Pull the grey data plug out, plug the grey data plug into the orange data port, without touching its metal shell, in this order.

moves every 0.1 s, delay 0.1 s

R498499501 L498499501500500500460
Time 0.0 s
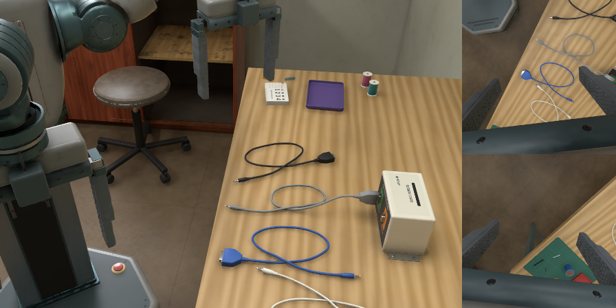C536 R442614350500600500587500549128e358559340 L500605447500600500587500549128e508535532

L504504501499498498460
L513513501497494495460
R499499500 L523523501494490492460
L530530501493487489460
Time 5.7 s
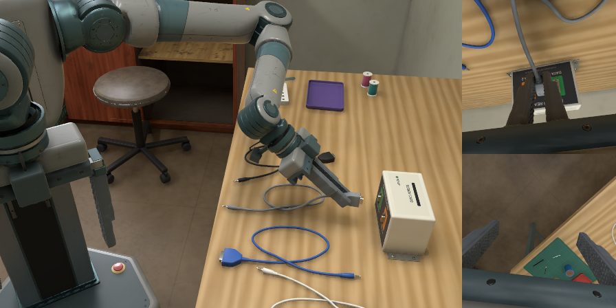C536 R442614350500600500587500549128e358559340 L559673443572565477530501595014e519612541

L475485467497523497500
L475485467497524497500
L475486466497524497500
L476487468497522497500
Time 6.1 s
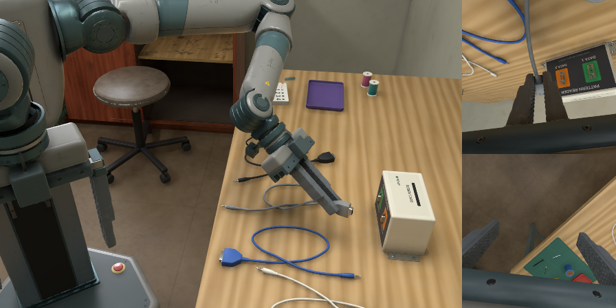C536 R442614350500600500587500549128e358559340 L551668431565561455555503583014e521603542

L483490478498515498500
hold
hold
hold
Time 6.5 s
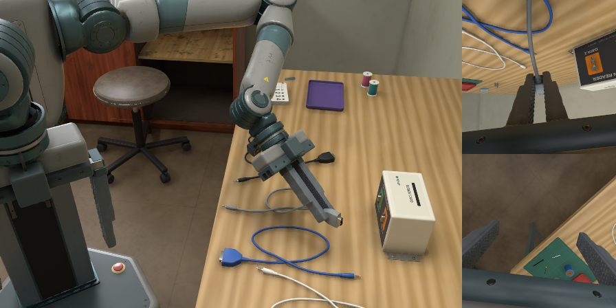C536 R442614350500600500587500549128e358559340 L545665422556559441571503570014e521599541

hold
hold
hold
R507504507504504498460 L494496494499505499500
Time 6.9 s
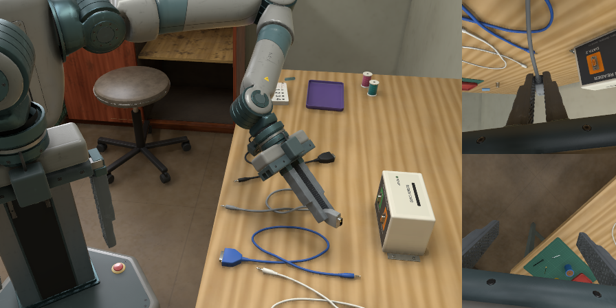C536 R442614350500600500587500549128e358559340 L545665422556559441571503570014e521599541

R518509514508508497460 L489493487498510499500
R528515520512512496460 L484491480498515498500
R534518523514515495462 L482489475498518498500
R537520525515516494500 L480489473498519497500
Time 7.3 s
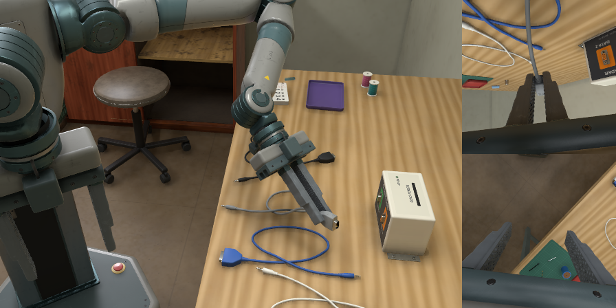C536 R448617354503600508591494542084e362563340 L542664418550557435578503563014e521597541

R537520526516517494500 L479488473497520498500
R538519526516517494500 L478488474497520497500
R538518525516517494500 L479488475497519497500
R538519525515517494500 L481490478498516498500
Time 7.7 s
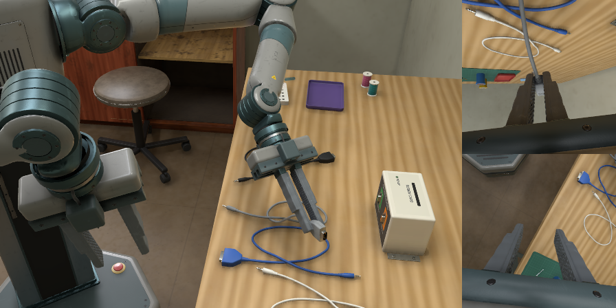C536 R461624363512596525596482520052e369572341 L535660408535554424590501543014e521600541

R538519525516517493500 L485492483499514496500
R538518525516517493500 L491494491504519482500
R538518524516516493500e513530505 L495496497509525467500
R538518523516516494500 L498497500512529456500
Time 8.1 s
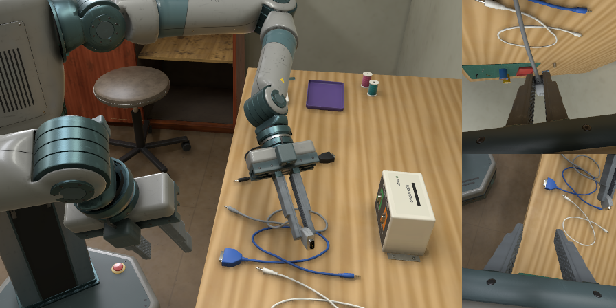C536 R476631372525588539597474496052e373583342 L530658402523552418597494523014e521604540

R538518523515517494500 L498498501513530452500
R539518523515517494500 L499498501513530451500
R538518523515517493500 L498499501513530451500
R538519522516517493500 L498499501513531451500
